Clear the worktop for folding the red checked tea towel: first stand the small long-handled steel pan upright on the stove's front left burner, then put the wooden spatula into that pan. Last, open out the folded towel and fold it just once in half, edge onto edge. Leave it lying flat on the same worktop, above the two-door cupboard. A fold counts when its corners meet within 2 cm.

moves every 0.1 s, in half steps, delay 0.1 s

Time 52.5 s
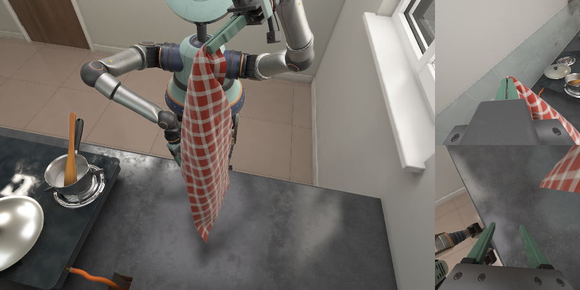C553 R479732396533591477431507428054e398647433 L497572360435521427438541567003e567620426

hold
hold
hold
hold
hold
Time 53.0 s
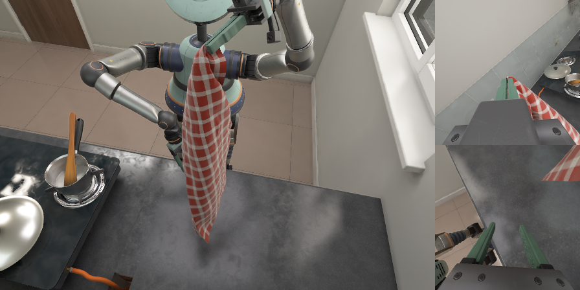C553 R479732396533591477431507428054e398647433 L497572360435521427438541567003e567620426

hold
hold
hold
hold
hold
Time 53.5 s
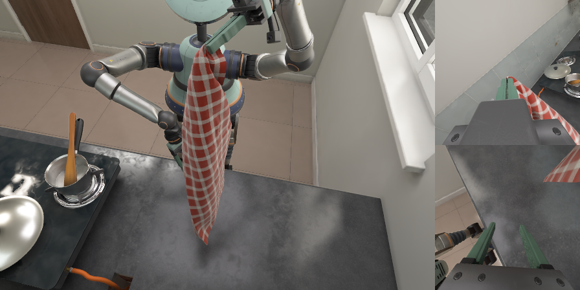C553 R479732396533591477431507428054e398647433 L497572360435521427438541567003e567620426

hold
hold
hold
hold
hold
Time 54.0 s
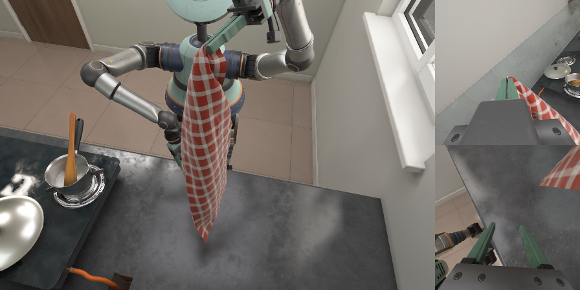C553 R479732396533591477431507428054e398647433 L497572360435521427438541567003e567620426

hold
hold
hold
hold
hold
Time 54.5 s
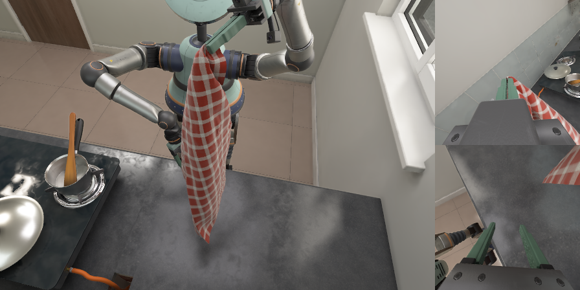C553 R479732396533591477431507428054e398647433 L497572360435521427438541567003e567620426

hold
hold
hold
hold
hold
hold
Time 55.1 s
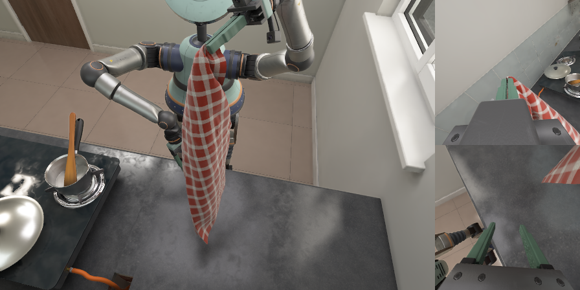C553 R479732396533591477431507428054e398647433 L497572360435521427438541567003e567620426

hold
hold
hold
L513514502501496493500
L527528504502492487500
L541540505504490482500e531504511
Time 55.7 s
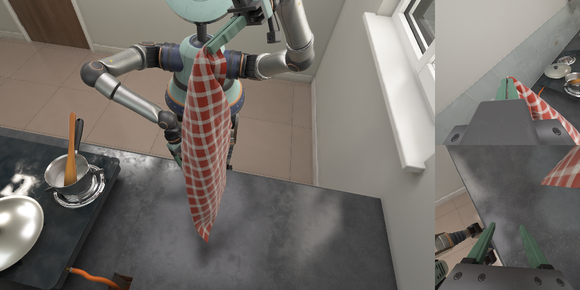C553 R479732396533591477431507428054e398647433 L499574360437523426438543566003e569621426

L550548505507490478500e534504513
L558548507507490478500
L563544507505490479500
L571536505501490481500
L578530506500490482500
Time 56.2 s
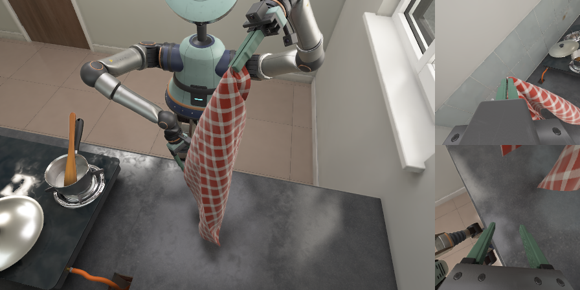C553 R479732396533591477431507428054e398647433 L514586362450537422441552562003e579624429

L581526507498492483500
L581524507499492485500
L580526505497490486500e544520524
L580528505497490486500
L579528508497490486500
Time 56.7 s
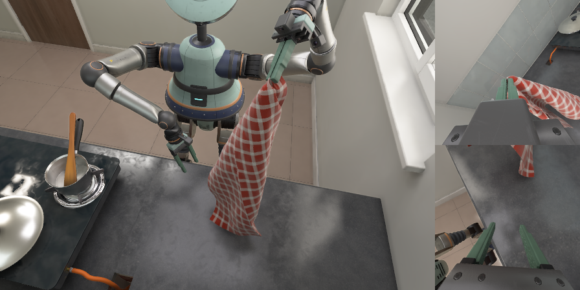C553 R479732396533591477431507428054e398647433 L536594363463541417444562555003e591630435

L578530506496490488500
L574534506496490488500
L571536505496492488500
L564540505496492488500
L559546505497492490500
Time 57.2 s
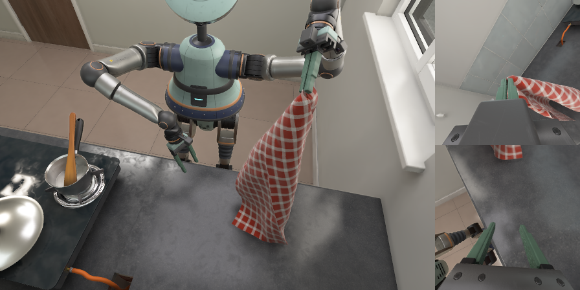C553 R479732396533591477431507428054e398647433 L556603365475541412447570548003e602640440

L555548505498492492500
L550546505500494491500
L541540505501494493500
L531532504499496494500
L516516500
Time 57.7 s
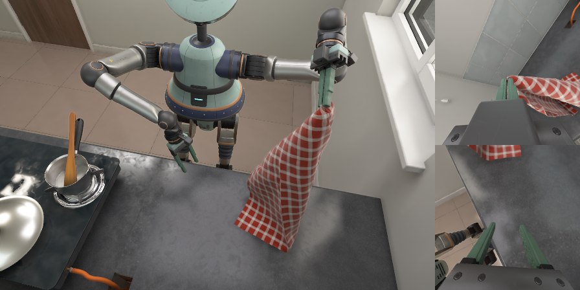C553 R479732396533591477431507428054e398647433 L570615366484542411449574544003e610649447

L504504500
hold
hold
hold
hold
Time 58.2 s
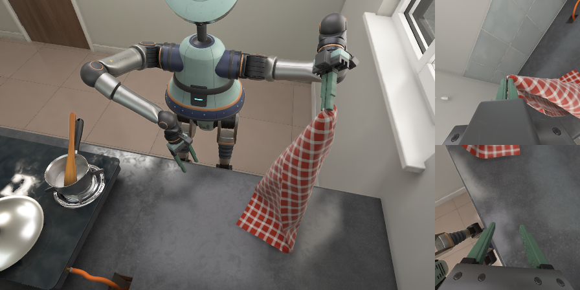C553 R479732396533591477431507428054e398647433 L571617366485542410450575543003e610650447

hold
hold
hold
hold
hold
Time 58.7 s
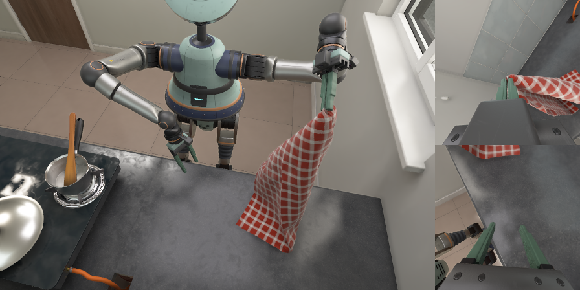C553 R479732396533591477431507428054e398647433 L571617366485542410450575543003e610650447

hold
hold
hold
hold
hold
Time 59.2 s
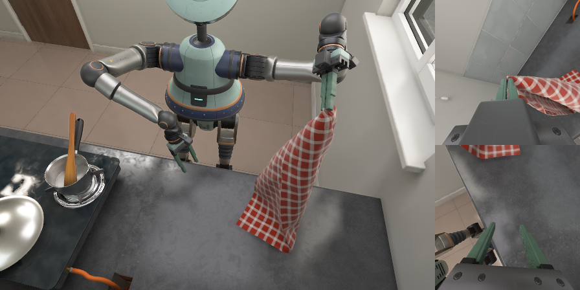C553 R479732396533591477431507428054e398647433 L571617366485542410450575543003e610650447

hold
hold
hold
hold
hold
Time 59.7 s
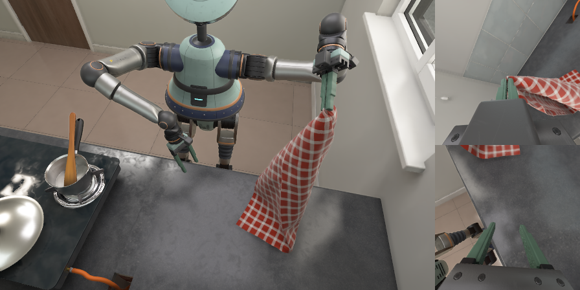C553 R479732396533591477431507428054e398647433 L571617366485542410450575543003e610650447

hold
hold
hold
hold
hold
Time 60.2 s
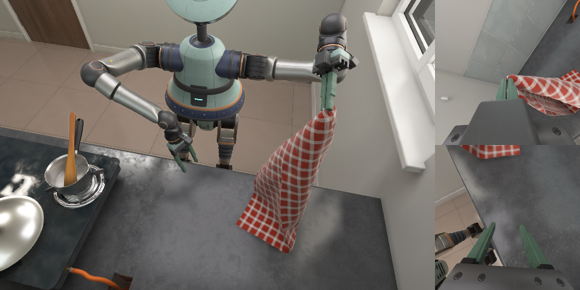C553 R479732396533591477431507428054e398647433 L571617366485542410450575543003e610650447

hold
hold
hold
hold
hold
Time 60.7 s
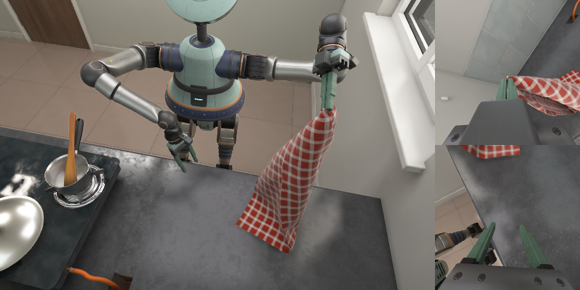C553 R479732396533591477431507428054e398647433 L571617366485542410450575543003e610650447

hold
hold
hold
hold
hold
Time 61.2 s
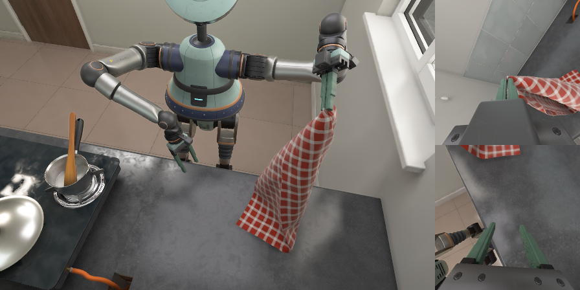C553 R479732396533591477431507428054e398647433 L571617366485542410450575543003e610650447

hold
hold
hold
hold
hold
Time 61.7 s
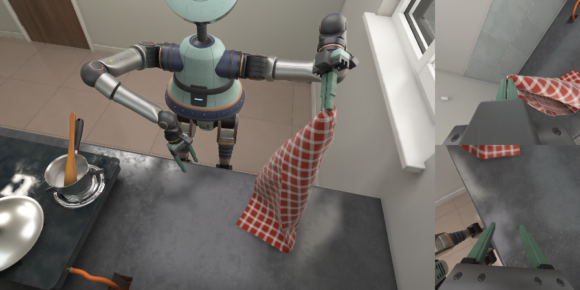C553 R479732396533591477431507428054e398647433 L571617366485542410450575543003e610650447

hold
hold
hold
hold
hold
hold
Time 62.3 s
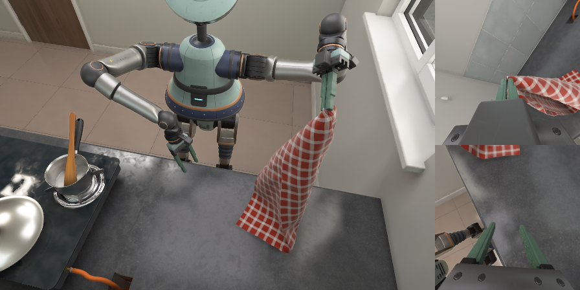C553 R479732396533591477431507428054e398647433 L571617366485542410450575543003e610650447

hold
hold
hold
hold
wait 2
L496478502504502500500e490476494
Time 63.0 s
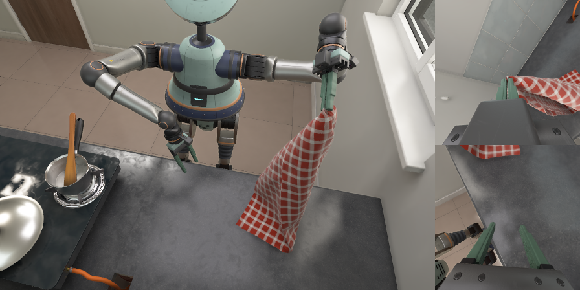C553 R479732396533591477431507428054e398647433 L571617366485542410450575543003e610650447

L490452503506504499500
L485432506508506498500
L482420505511508499500
L476418506512512501500
L469422510509516504500
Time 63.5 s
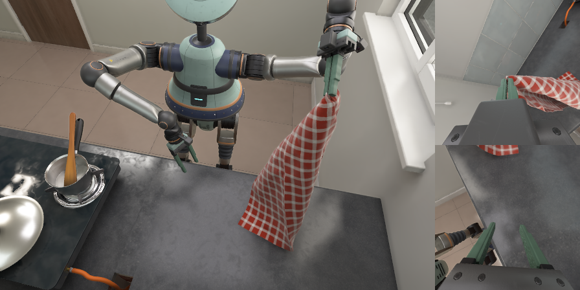C553 R479732396533591477431507428054e399647433 L568601367479549415454571553003e599633440

L462432514505520509500
L457446514502526512500
L454450516500530518500
L449454516499530519500e470472500
L442458519500530518500
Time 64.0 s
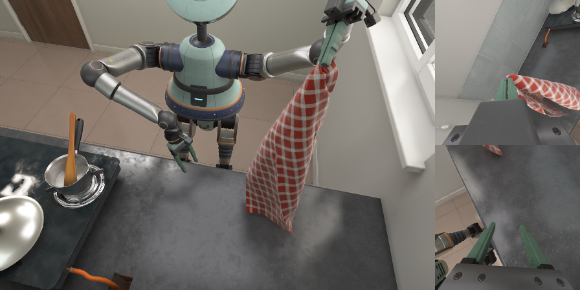C553 R479732396533591477431507428054e399647433 L556584371455549425460564566003e587622438

L437462522500528518500
L428474522501526515500
L417484524504522512500
L410490527506520511500
L403494531506518511500
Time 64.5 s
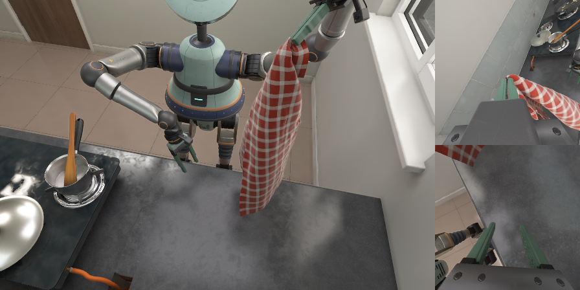C553 R479732396533592477431507428054e398647433 L537576377432542440469558575003e580619435

L401496530505518509500e484500486
L404498528506518508500e482498487
L421502526506516506500
L444512518503512505500
L475524509500508504500
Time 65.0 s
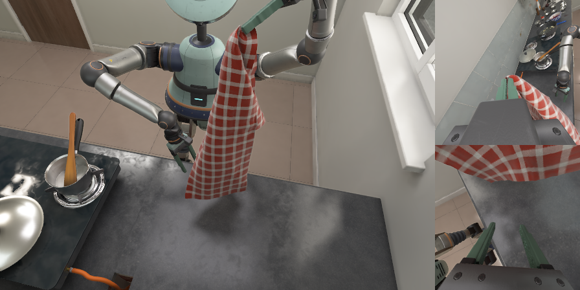C553 R479732396533591477431507428054e399647433 L512576385421540453477552582003e576620431

L504532498496506502500
L527536490496502497500
L540536486495498496500
L551534482494496494500
L561532479494494494500
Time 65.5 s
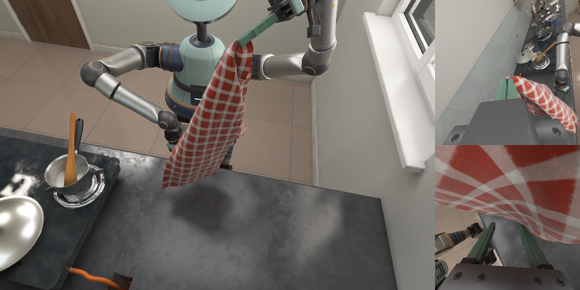C553 R479732396533591477431507428054e398647433 L517585384421539453479555581003e585629429

L566532476494492492500
L568532475495492491500e534520516
L567530478494492489500
L567532478491492491500
L565536477490492490500
